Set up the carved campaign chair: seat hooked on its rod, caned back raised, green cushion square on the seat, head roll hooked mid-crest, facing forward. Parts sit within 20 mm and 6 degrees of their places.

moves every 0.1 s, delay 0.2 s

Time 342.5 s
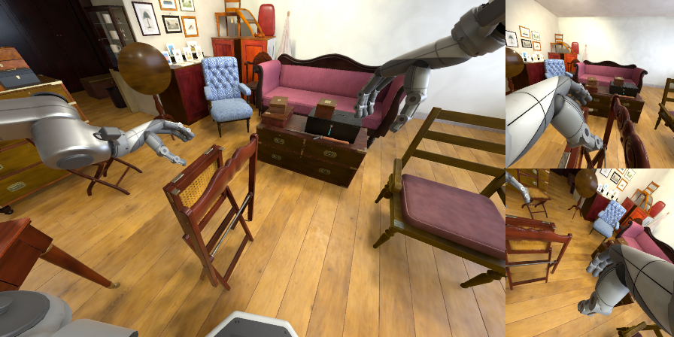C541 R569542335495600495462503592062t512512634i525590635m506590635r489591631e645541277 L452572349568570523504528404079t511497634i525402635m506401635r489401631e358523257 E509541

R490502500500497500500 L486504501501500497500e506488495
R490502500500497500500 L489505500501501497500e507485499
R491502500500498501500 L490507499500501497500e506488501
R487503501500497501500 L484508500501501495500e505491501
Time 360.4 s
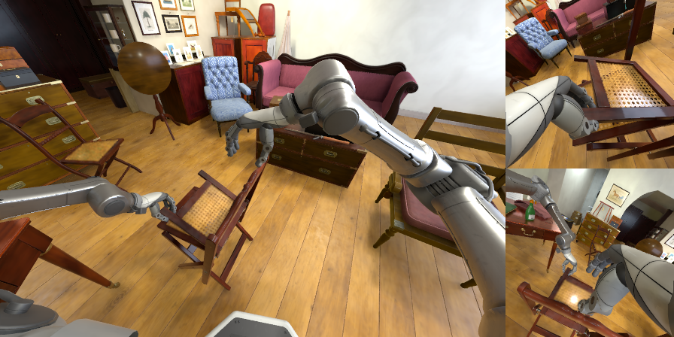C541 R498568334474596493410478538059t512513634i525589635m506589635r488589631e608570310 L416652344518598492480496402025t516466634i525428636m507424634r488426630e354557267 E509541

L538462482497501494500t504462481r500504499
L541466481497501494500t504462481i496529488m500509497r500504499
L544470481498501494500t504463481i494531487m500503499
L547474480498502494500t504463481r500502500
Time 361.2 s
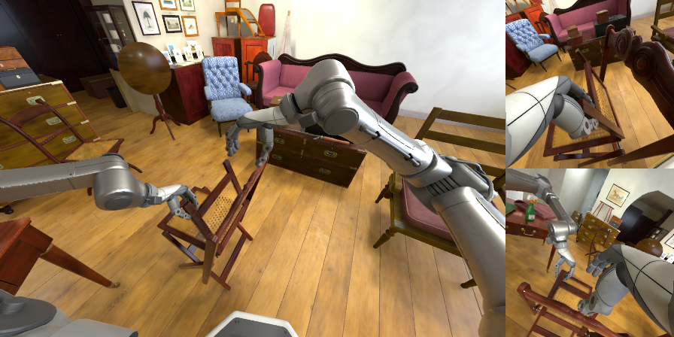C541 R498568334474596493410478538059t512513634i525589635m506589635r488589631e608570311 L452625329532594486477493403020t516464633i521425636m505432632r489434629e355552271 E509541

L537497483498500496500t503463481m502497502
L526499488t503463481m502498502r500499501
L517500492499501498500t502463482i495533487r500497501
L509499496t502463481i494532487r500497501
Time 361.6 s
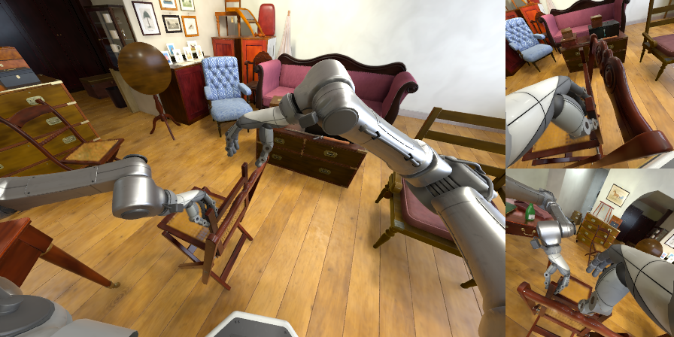C541 R498568334474596493410478538059t512513634i525589635m506589635r488589631e608570311 L468623321536592484477492403019t516464633i527425636m506432632r489436630e360565281 E509541

Lt502463481i497533486
Lt502463481i501534486r500501500
Lt502463481
L501500499t501471488i501527491m501498502
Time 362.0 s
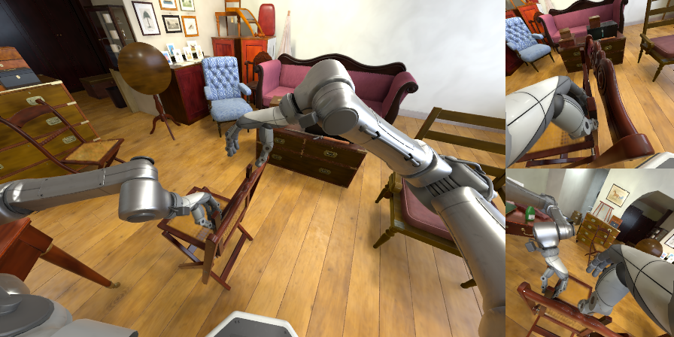C541 R498568334474596493410478538059t512513634i525589635m506589635r488589631e608570311 L471623320537592484477492403020t516464633i523425636m505432632r489433631e362570285 E509541

L502500499499500499500t500490497i504510498m501499501r500499500
L502500498t500500499i501500500m500499500
L503500498t500500499i499499500r500498500
L503500498t500500499i499499500m500498500r500498500
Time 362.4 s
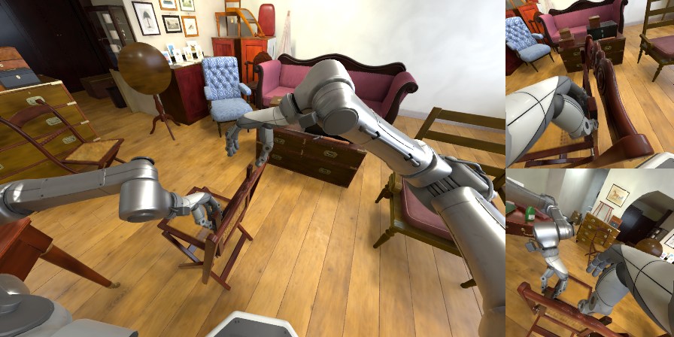C541 R498568334474596493410478538059t512513634i525589635m506589635r488589631e608570311 L472624320537591484477492403021t516465633i523424636m505432632r489434630e362570285 E509541

L503500498r500498500
L501497499t500502501i500497500m500496501r500496500
L492488503t499508501i501494499m500490502r500491500
L481477508t498514501i501492499m501486503r500488501
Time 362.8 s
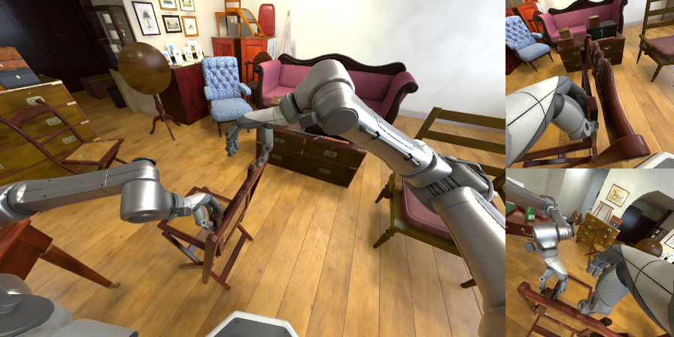C541 R497568334474596493410478538059t512513634i525589635m506589635r488589631e608570311 L473624320537591483476492403025t516467633i522422636m505430631r489431631e362571285 E509541

L475468510t498514500i502492499m501485502r500487501
L476464511t498513500i501492500m501486501r500488500
L482464509i501496500m501492501r500492500
L489468505i501499500m501497501
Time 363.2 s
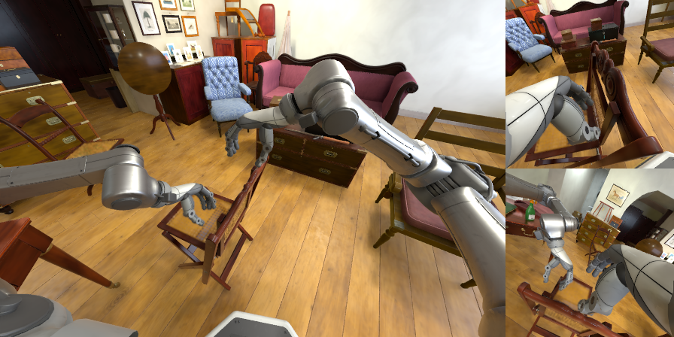C541 R497568334474596493410478538059t512513634i525589635m506589635r488589631e608570311 L465614323537591483476492403052t513481634i524413635m506414635r489417631e359559280 E509541

L495481501i501502500m500501500
L499493500m500502500
Li500501500m500503500
hold
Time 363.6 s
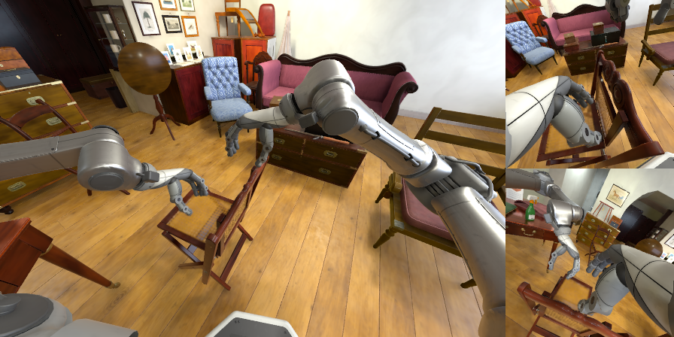C541 R498568334473596493410478538059t512513634i525589635m506589635r488589631e608570311 L460603325537591483476492403061t512487634i525411635m506409635r489411631e356546273 E509541

hold
hold
L501499498
L501500498
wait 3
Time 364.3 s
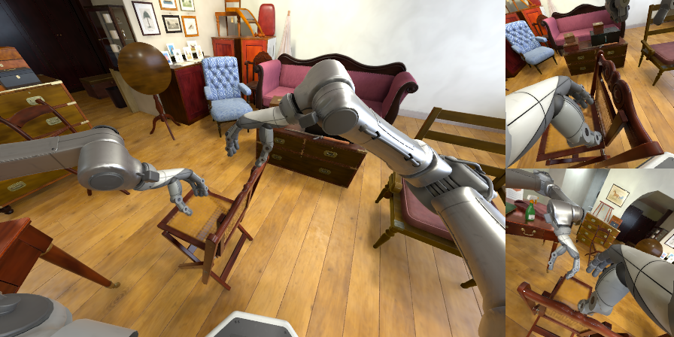C541 R498568334474596493410478538059t512513634i525589635m506589635r488589631e608570311 L460604325537591483476492403060t512487634i525412635m506411635r489411631e356547273 E509541

B499501501
B494502502
B488504505
B481507508
B475510511
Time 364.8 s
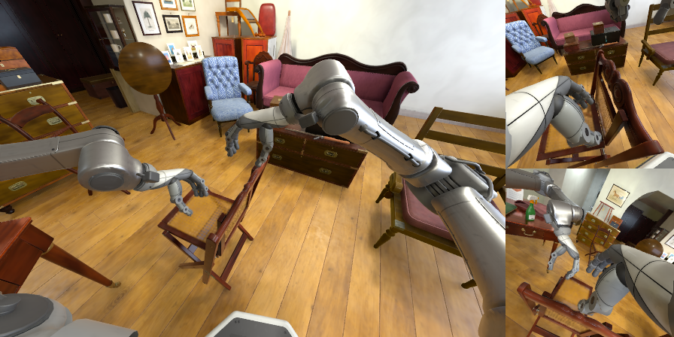C541 R497568334473596493410478538059t512513634i525589635m506589635r488589631e607570310 L460604325537591483476492403060t512487634i525412635m506411635r489411631e356547272 E509541

B468512514
B463514517
B457515519
B452517521
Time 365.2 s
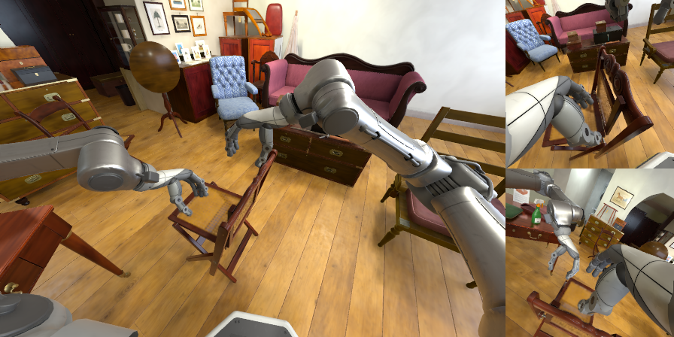C541 R497568334473596493410478538059t512513634i525589635m506589635r488589631e608570310 L460604325537591483476492403060t512487634i525412635m506411635r489411631e356546273 E509541

B447519523
B443521525
R500499499 B439522526
B436523528
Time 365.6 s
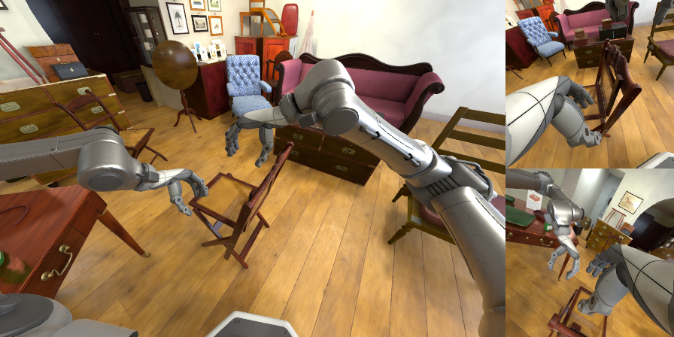C541 R497568334473596493410478538059t512513634i525589635m506589635r488589631e608570310 L460604325537591483476492403060t512487634i525412635m506411635r489411631e356546273 E509541

B434524529
B431524530
B430524531
B428525532
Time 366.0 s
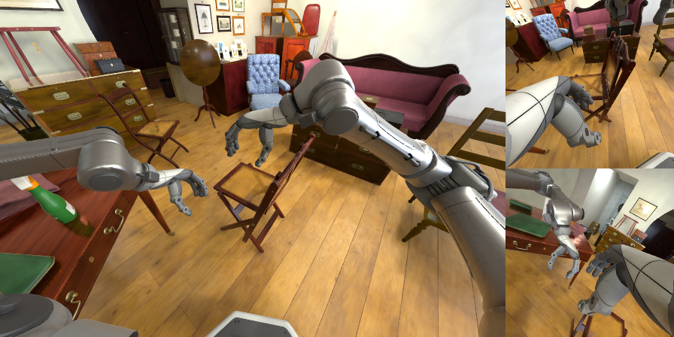C541 R497568334474596493410478538059t512513634i525589635m506589635r488589631e608570311 L460604325538591483476492403060t512487634i525412635m506411635r489411631e356547273 E509541

B429525531
B430525531
B431525531
B432524530
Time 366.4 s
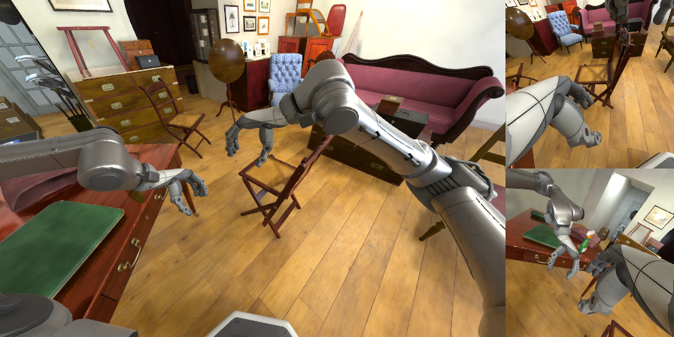C541 R498568334474596493410478538059t512513634i525589635m506589635r488589631e608570311 L461604325538591483476492403060t512487634i525412635m506411635r489411631e357547273 E509541

B434523528
B437522527
B441521526
B445520525
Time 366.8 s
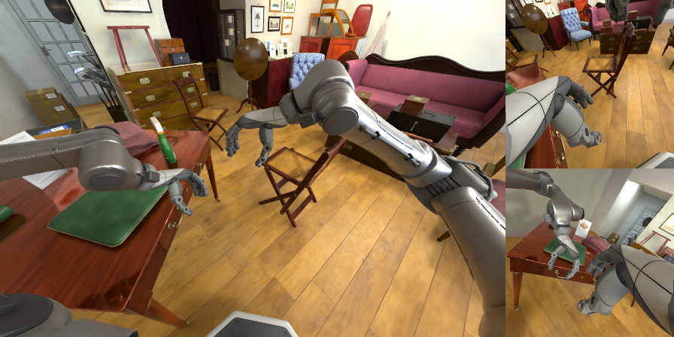C541 R498568334474596493410478538059t512513634i525589635m506589635r488589631e608570311 L461604325538591483476492403060t512487634i525412635m506411635r489411631e357547273 E509541

B450518522
B455517520
B460515518
B466513515
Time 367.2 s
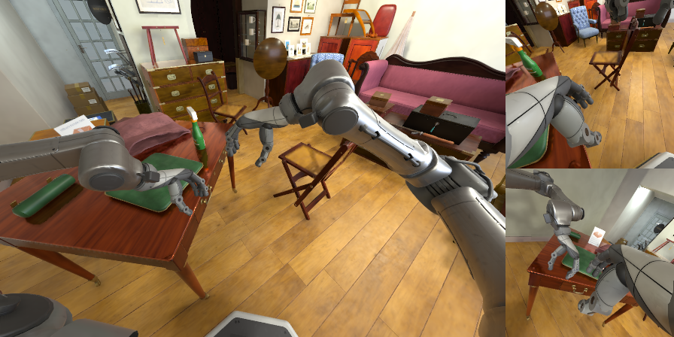C541 R498568335474596493410478538059t512513634i525589635m506589635r488589631e608570311 L461604325538591483476492403060t512487634i525412635m506411635r489411631e357547274 E509541

B472510512
B478508510
B484506507
B491504504
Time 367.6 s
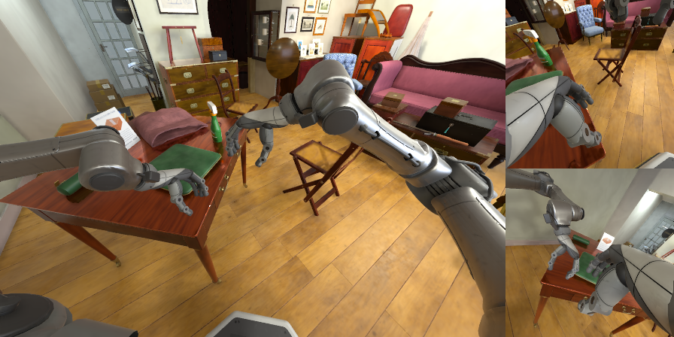C541 R498568335474596493410478538059t512513634i525589635m506589635r488589631e608570311 L461604325538591483476492403060t512487634i525412635m506411635r489411631e357547274 E509541

hold
hold
hold
hold
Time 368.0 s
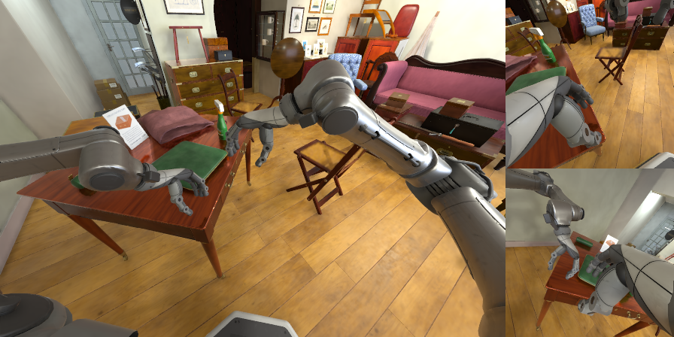C541 R498568335474596493410478538059t512513634i525589635m506589635r488589631e608570311 L461604325538591483476492403060t512487634i525412635m506411635r489411631e357547274 E509541

hold
hold
hold
R499501500503498499500t500499500 L492499511502500504500t500501500i500499500m500499500r500499500
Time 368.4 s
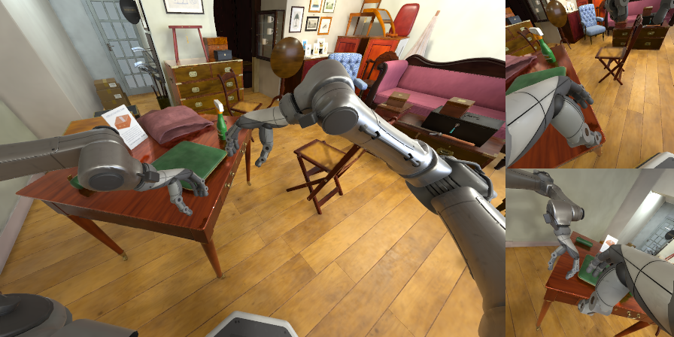C541 R497568334474596493410478538059t512513634i525589635m506589635r488589631e608570311 L461604325538591483476492403060t512487634i525412635m506411635r489411631e356547273 E509541

R497504501506495498500t499496500i500504500m500504500r500504500 L482499524504500508500t499504500i500495500m500495500r500495500
R495506501509492497500t499493500i500507500m500507500r500508500 L475500535505500511500t499507500i500492500m500492500r500492500
R495507502510491496500t499493500i500507500m500507500 L472500538505500512500t498510500i500490500m500490500r500490500
R495507502510491496500 L471500540506500513500t498511500i500490500m500490500r500490500
